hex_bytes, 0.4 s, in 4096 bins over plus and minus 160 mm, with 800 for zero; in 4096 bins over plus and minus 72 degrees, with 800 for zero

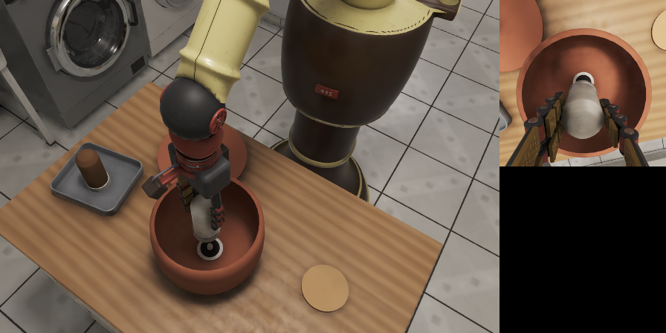R -56 675 357, 0 100 0, 69 0 -73, 48. Camera 864, 3 83 56, 100 -4 0

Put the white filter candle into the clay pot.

7F97FFA897FF8097F0B46
